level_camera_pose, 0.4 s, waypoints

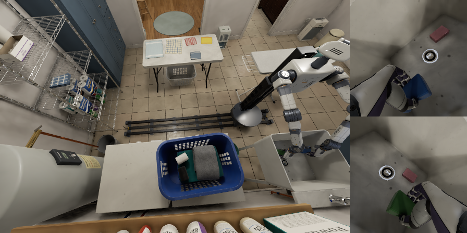R 1043 1291 137, -3 93 36, 8 36 -93, 42, tips 16 14 125, 21 71 126, 4 71 126, -12 67 122, -28 67 110. L 1302 1290 158, -3 93 36, -7 -36 93, 40, tips 16 -14 125, 21 -69 126, 4 -68 126, -13 -64 122, -28 -64 109. Base. Camera 2010, -3 92 40, 100 4 0
R761823284497593536508536407042t500500500i500500500m500500500r500500500l500500500 L826822290497593536493464593040t500500500i500500500m500500500r500500500l500500500 B500500500

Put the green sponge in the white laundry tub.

R761844284497593536508536407027t499507499i500497499m500499500r500498499 L826843290497593536493464593025t499493500i500502500m500502499r501502500
